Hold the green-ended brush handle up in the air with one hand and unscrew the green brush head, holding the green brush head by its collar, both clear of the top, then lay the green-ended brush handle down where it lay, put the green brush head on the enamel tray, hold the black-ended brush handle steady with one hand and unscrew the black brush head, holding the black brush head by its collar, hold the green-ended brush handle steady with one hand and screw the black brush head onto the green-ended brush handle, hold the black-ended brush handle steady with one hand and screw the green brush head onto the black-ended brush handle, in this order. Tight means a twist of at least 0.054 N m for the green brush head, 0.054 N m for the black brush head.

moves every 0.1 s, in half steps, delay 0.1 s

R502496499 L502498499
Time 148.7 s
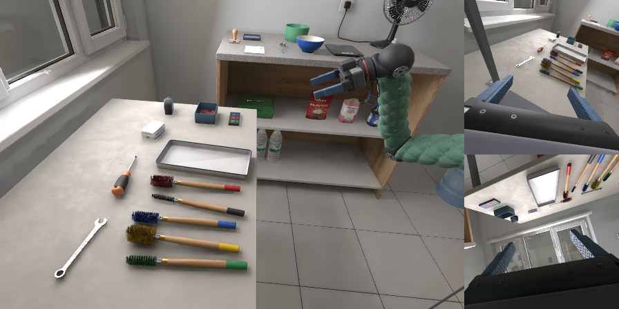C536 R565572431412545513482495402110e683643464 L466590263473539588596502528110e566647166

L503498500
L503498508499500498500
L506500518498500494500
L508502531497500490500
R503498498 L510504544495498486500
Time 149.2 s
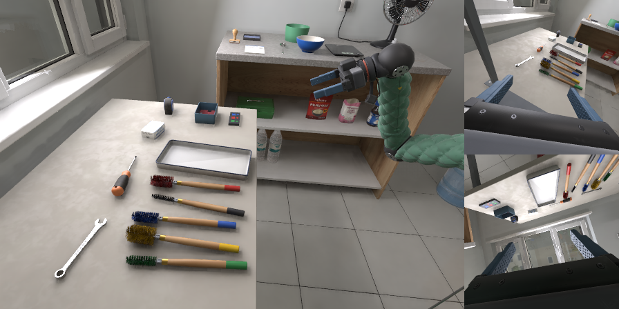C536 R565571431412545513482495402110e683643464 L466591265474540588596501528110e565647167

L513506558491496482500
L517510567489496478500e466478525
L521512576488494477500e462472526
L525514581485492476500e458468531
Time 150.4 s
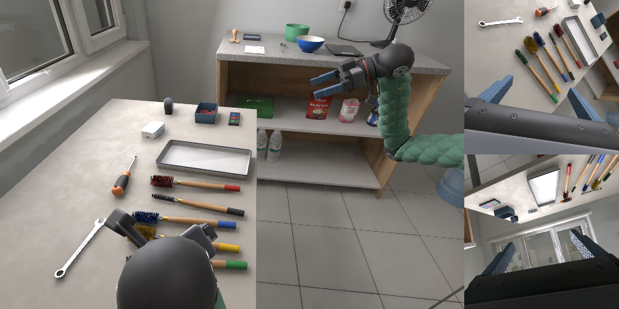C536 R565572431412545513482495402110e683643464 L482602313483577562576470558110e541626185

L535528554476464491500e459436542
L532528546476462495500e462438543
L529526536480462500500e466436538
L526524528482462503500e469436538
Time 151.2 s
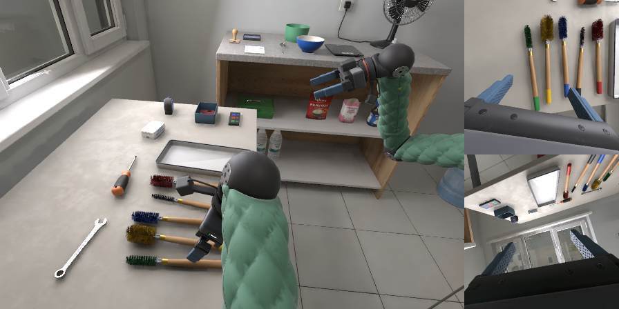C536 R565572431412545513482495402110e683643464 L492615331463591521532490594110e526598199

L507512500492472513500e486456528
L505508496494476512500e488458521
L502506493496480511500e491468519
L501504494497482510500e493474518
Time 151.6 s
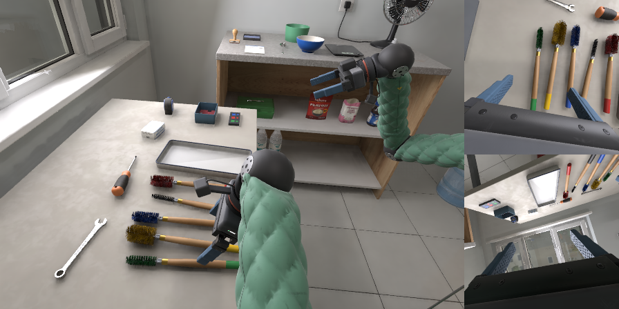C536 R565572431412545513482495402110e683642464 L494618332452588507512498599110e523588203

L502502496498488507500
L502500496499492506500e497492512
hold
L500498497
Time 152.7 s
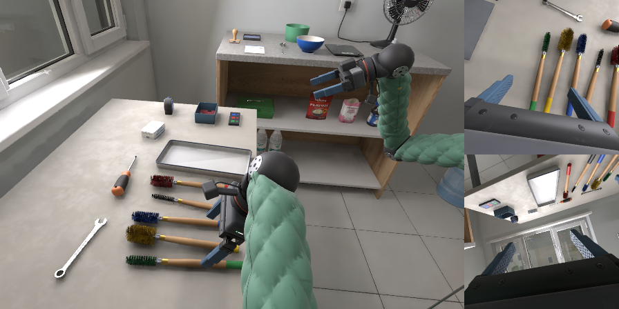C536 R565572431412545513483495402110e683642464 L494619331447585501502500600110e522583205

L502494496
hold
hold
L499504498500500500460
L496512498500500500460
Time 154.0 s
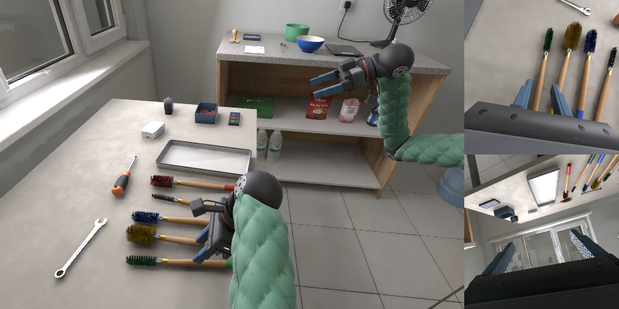C536 R565572431412545513483495402110e683642464 L488631330447585501502500600037e523588204

L493534498
L496534498
L500530497
L503524498
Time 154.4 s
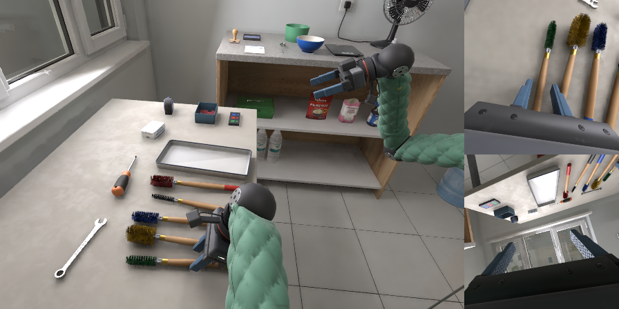C536 R565572431412545513483495402110e683642464 L486639330447585501502500600037e524592204

L502514499
L502510499
L502506499
hold
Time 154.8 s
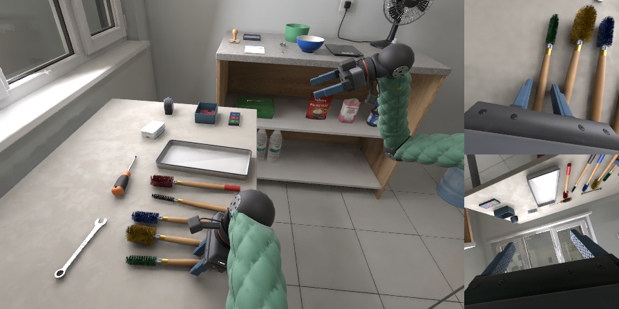C536 R565572431412545513483495402110e683642464 L486642330447585501502500600037e524594204

L500500497
L502498499502500499463
hold
hold
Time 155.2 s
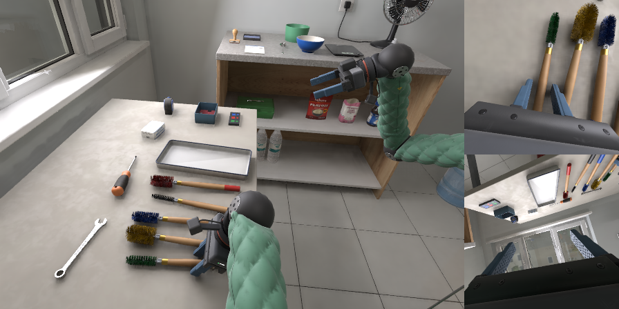C536 R565572431412545513483495402110e683642464 L486643330447585501502500600035e524594204

hold
hold
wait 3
L500478497
R500496497500498500460 L500454497
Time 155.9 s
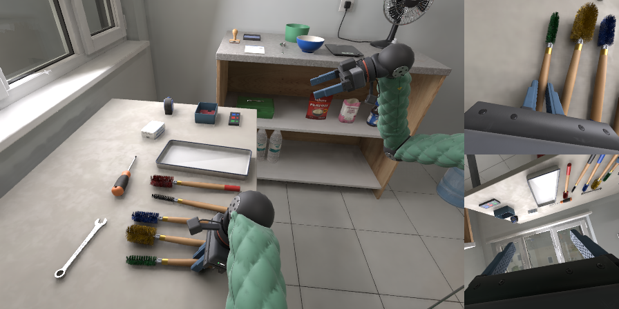C536 R565572431412545513483495402110e683642464 L486643330447585501502500600017e524595204

R490494487502494496460 L502430499501502502500
R475492476504486489460 L502416499501506502500e493458500
R459488465507478482500 L497410502505520504500
R452488458506474478460 L495420506510534507500
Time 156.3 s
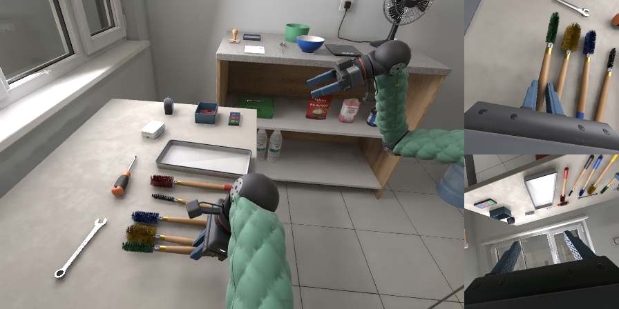C536 R561571428414550509489498401077e681638467 L486628330447585504506499600017e523588203

R454488457506474478470 L496442508513536508500
R461488461506476481500 L498464507512530506500
R463490467507478482500e471412531 L498476507509528506500
R465490469505480484500e470418527 L499478506509526506500
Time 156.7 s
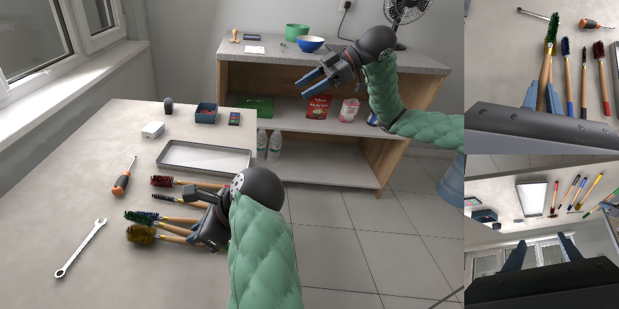C536 R552570420422562497506503400052e674618477 L485618332446581523530493595017e525584195

R467490469504480485500e457440516 L498480504509526506500
R467490469504480485500 L500484503509526506500
R467490469505480484500 L501484504508524504500
R462490466507478482500 L499484506509526506500
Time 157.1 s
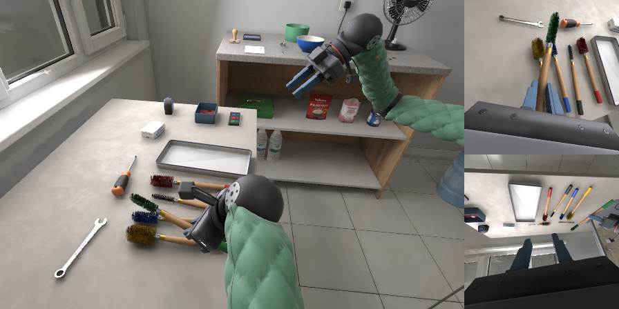C536 R545568414430571489521505402040e665604481 L485615334449577537547489588017e527584189

R456488460507474480500 L500482507510532507500
R450486455508470477500 L500478507513538508500e512506469
R445484449508466474500 L500476507513542508500
R441482447509464471500 L500474507514546509500
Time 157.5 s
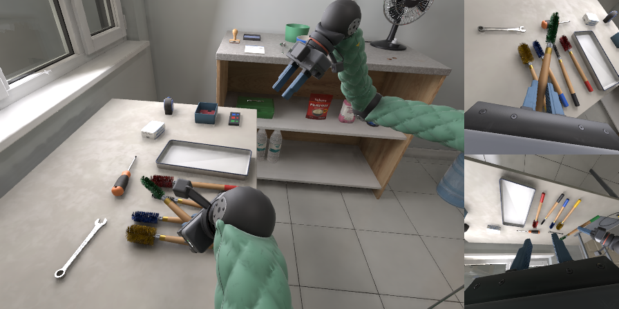C536 R535567406445582481540506408040e642604476 L484612336456572554567486573017e529585183

R437482445510464470500 L502474506516548508500
R438482446510464470500 L503474508516548508500
R438484446510464470500e391442454 L503474508516548511500
R438486446509466468500e412412465 L502474506516546511500
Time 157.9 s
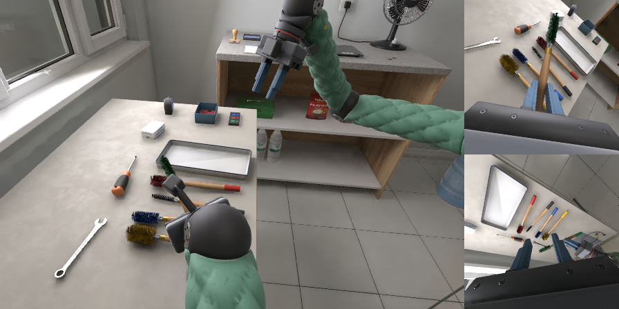C536 R521564395471592476564500423040e614599466 L484607338474563573588485544017e532586177

R437486445506468468500e419396465 L505474506516546508500
R430490439504470465500e417394455 L506474505516548508500
R428496436500476463500e417400445 L505474504517548510500
R429504433497484462500e417408435 L504474502517548510500e500542520
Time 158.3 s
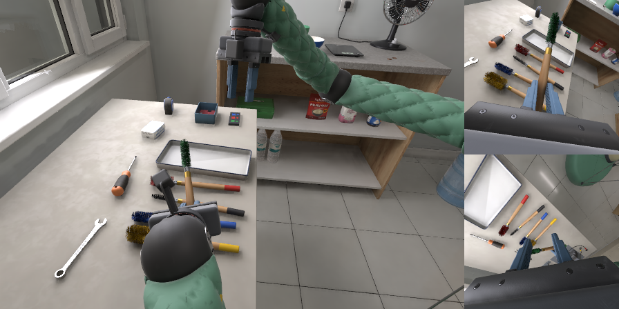C536 R507562383501597477578485439040e597578458 L485602339497553585599488511017e533591176

R433516433494496462500e426420433 L504476502514546509500e494560546
R436524430489506461500e431428429 L505472504514546509500e491560559
R443534433486518461500e442442436 L508482504513542508500
R451542437484526462500e448456439 L506480501510534507500
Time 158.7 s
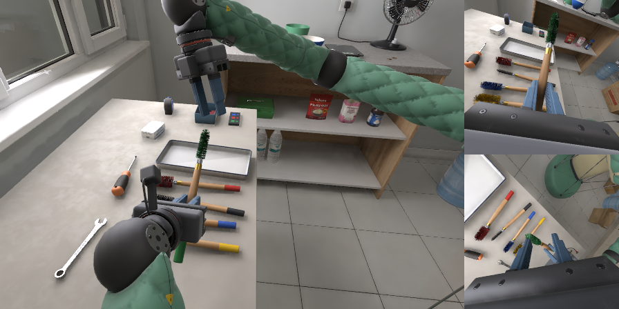C536 R493566369529591471571459442040e582560445 L485598340522545587597495477017e532600183

R464546442484528465500e462472451 L506486501506522505500
R478546447483528467500e466502461 L506488501505514504500
R500546460487524472500e476528478 L504492499501508502500
R517546473489520476500 L503496500500504500500
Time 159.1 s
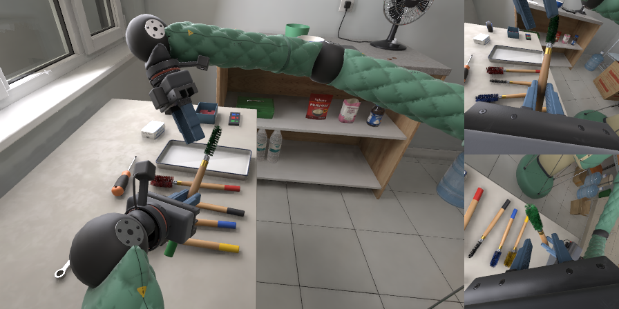C536 R486576357544578455545438436040e575552437 L486596340534542584593500463017e531604189

R524536485491516482500
R520522490494510489500
R512510493496504495500
R506502495
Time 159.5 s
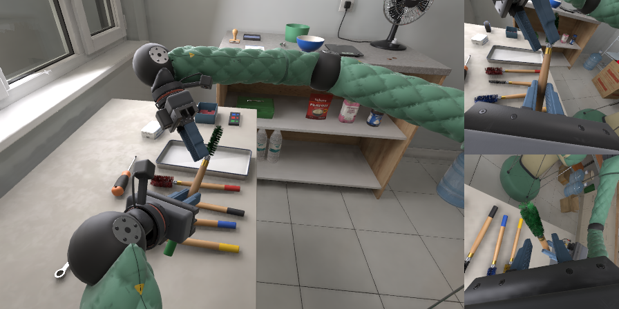C536 R490583355548570448532430436040e576559439 L486596340535542584592500462017e531604189

hold
L502498499
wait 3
R504496499 L503496500
hold
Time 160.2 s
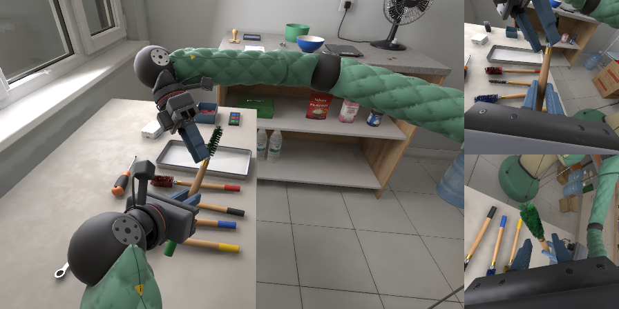C536 R490584354548570447531430436040e577559439 L486596340535542584592500462017e531604189

hold
R502496499
hold
R504498499497506492490
R506500501491518474500
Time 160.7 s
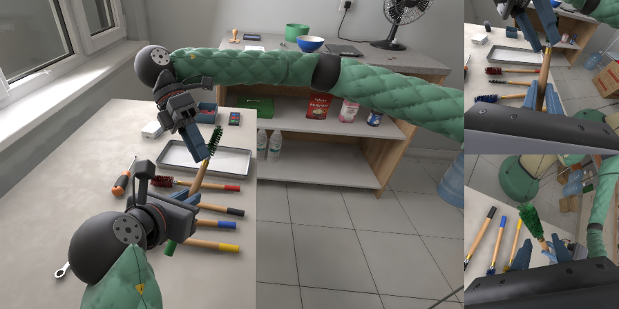C536 R490583354549569447531429436040e577559439 L486596340535542584592500462017e531604189

R507502502482536451500
R505504504471552430500
R504502505464560417500e532580533 L501498502
R504502502462564411500
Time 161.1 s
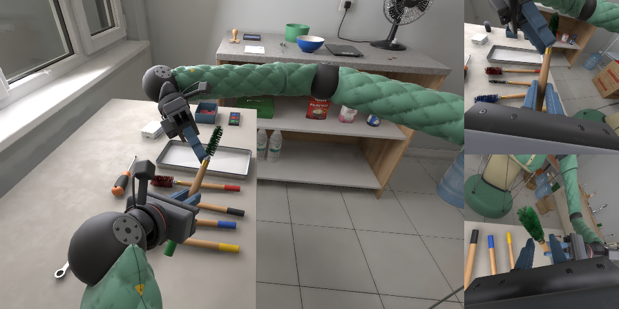C536 R491584355551540424484418446030e580568443 L486596340535542584592500462017e531604189

R504498502461568410500
R506498501461568410500
R506498501459568408500e599564566
R504498499461566410500
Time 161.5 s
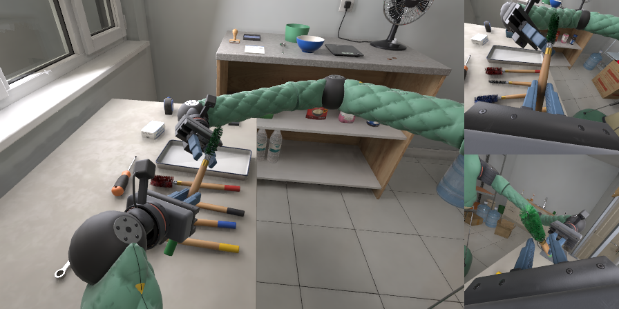C536 R491585355518491402419442490030e596583457 L486596340535542584592500462017e530604189

R504498499463564413500
R504500499464562415500 L502500496
R503498498468556427500
R505500496476544443500
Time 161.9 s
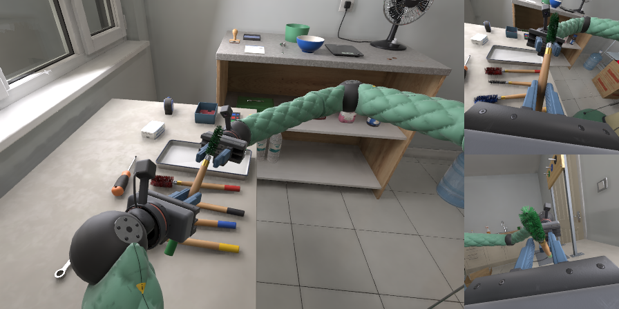C536 R492585355463473411408502538030e618591469 L486596340535542584592500462017e531604189

R505500496484530462500
R503496498489522471500
R502496496488520474500e510542493
R504496495488520474500
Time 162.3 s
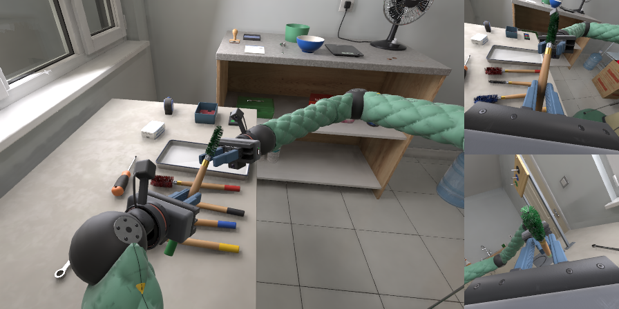C536 R492585355438477425423531555030e627600472 L486596340535542584592500462017e531604190

R504498495488518474500
R504498495490520473500e504610462 L502496499
R502496496487522470500e497612452
R503496498485526466500e490594453
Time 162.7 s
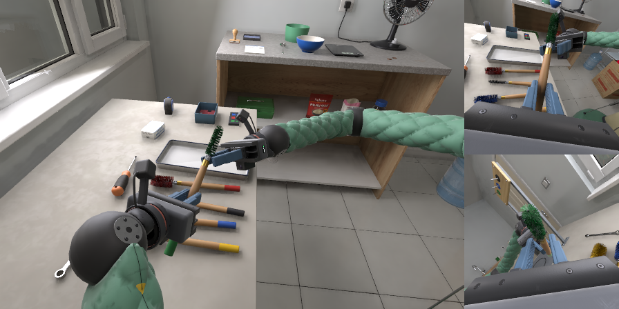C536 R493585355424486436439550562030e630616468 L486596340535542584592500462017e531604189

R503494498485526466500e481558461
R502494496485528466500e473528473 L502496496
R502494496483530460500e462496486
R502496496479536451500e442474486
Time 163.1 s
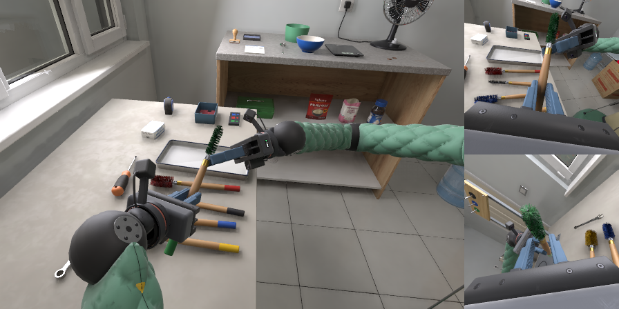C536 R493585355412501453466569564030e628629460 L486596340535542584592500462017e531604190

R502492496476544441500 L502496499
R502492496476546441500e406482457
R502494493479538448500
R502494496486528461500
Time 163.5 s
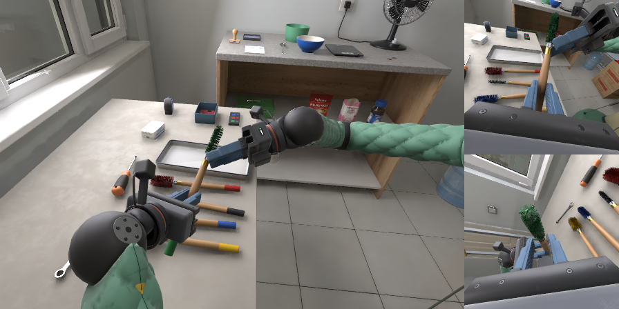C536 R493584354408531477515583553030e614625455 L486596340535542584592500462017e531604190

hold
hold
R503498500
R502498499500500500500 L502496499
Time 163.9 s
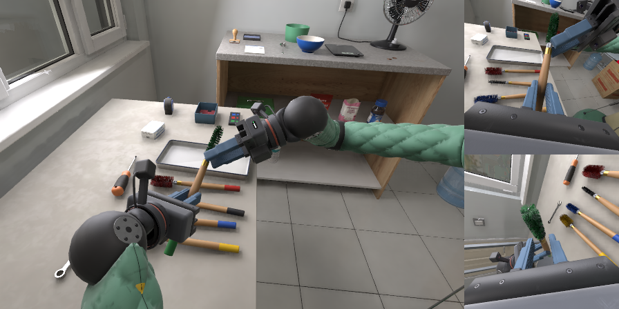C536 R493584354411542483530583548030e606623451 L486596340535542584592500462017e530604190

hold
R499498498500502500500 L502498499
R498498501500502500470
R500498500
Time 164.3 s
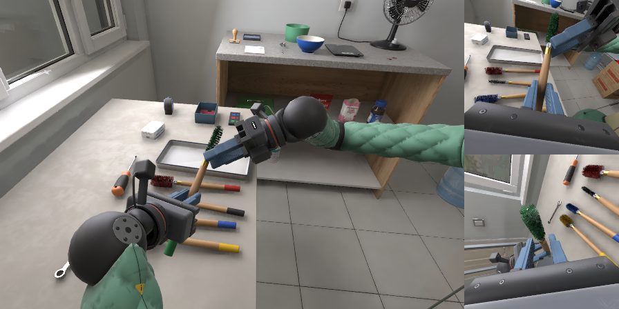C536 R492584354411542484531583547030e606623451 L486596340535542584592500462017e531604190

hold
hold
hold
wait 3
R502496499504492512500
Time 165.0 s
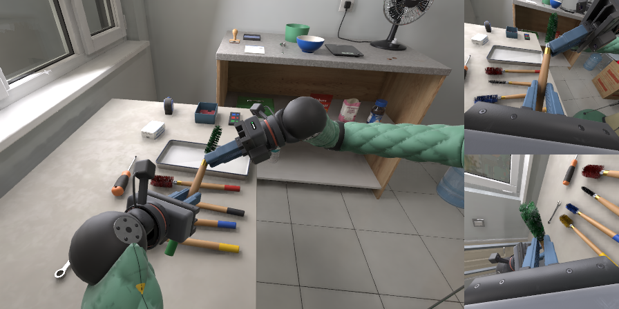C536 R492585354411542484531583547011e606623451 L486596340535542584593500462017e531604190

R503496500509484526500
R504496502513480530500
R504496502514478532500
R503496500514478532500e548508524
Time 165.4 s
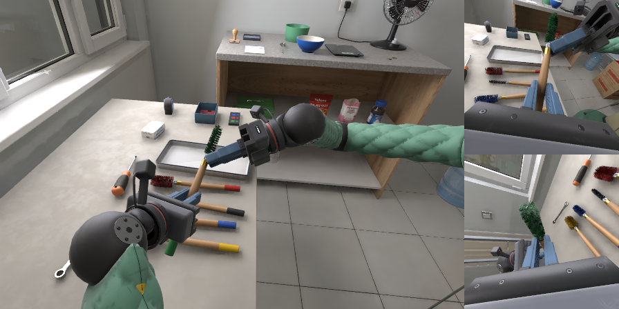C536 R492585354408531477515583554011e612626454 L486596340534542584593500462017e531604190

R503496500513478530500
R503496500513478530500
R503496500514478532500
R503496500516476538500
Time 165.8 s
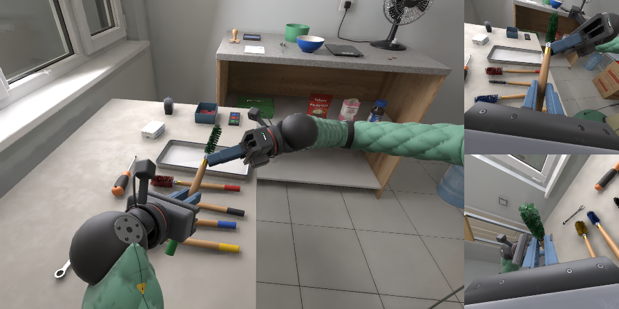C536 R492585355408514464489578561011e621626459 L486596340534542584593500462017e531604190

R500496500518470541500
R500498500522464551500
R500496500524458559500
R500498500525456561500
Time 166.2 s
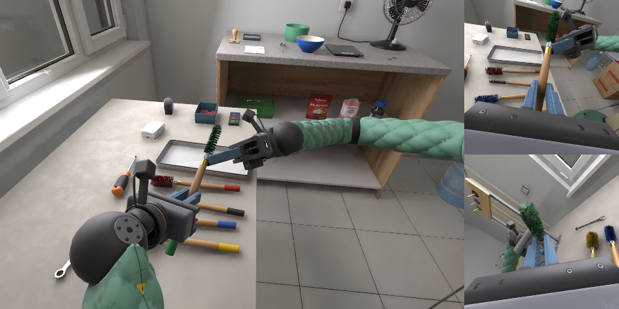C536 R492585355416494446454562564011e629622465 L486596340534542584593500463017e531604189

R501496502524460557500
R503496500522462553500
R503496500522462553500
R500496500527458560500
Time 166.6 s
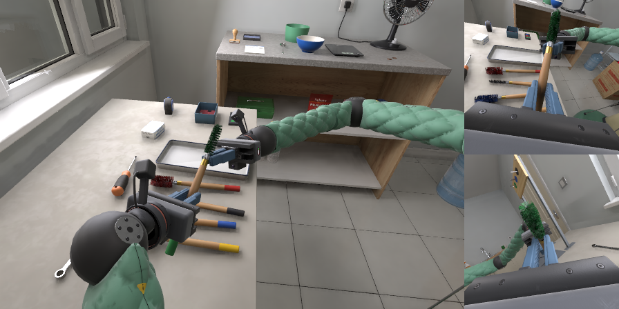C536 R492585355442475422419526552011e627606470 L486596341534542584593500463016e531604189

R499496498531450569500
R500494497534442579500e396466453
R500496497537440584500
R500494497538438589500
